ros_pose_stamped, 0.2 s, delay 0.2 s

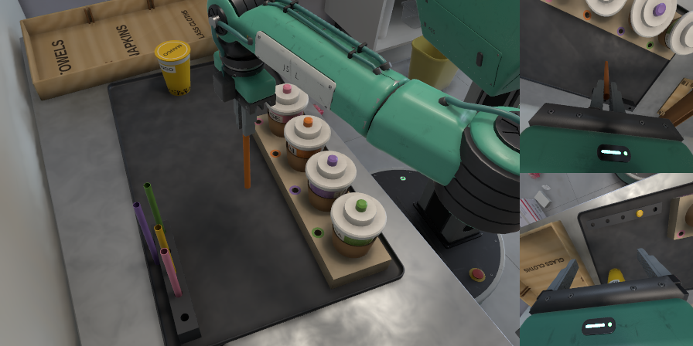R 447 -395 955, 0 0 -100, 6 100 0, 109. L 598 52 1005, 1 0 -100, -19 98 0, 10. Camera 764 569 1516, -23 -61 -76, -94 35 -1
right_pose: {position: {x: 0.4473, y: -0.3949, z: 0.9549}, orientation: {x: 0.028, y: 1.000, z: 0.001, w: 0.001}}
right_gripper: {position: 0.1086}
left_pose: {position: {x: 0.5975, y: 0.0522, z: 1.0052}, orientation: {x: -0.094, y: 0.996, z: 0.001, w: 0.004}}
left_gripper: {position: 0.0103}

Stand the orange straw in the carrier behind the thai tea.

right_pose: {position: {x: 0.4474, y: -0.3946, z: 0.9552}, orientation: {x: 0.028, y: 1.000, z: 0.000, w: 0.001}}
left_pose: {position: {x: 0.5288, y: -0.0211, z: 0.9941}, orientation: {x: -0.145, y: 0.990, z: 0.002, w: 0.000}}
left_gripper: {position: 0.0099}
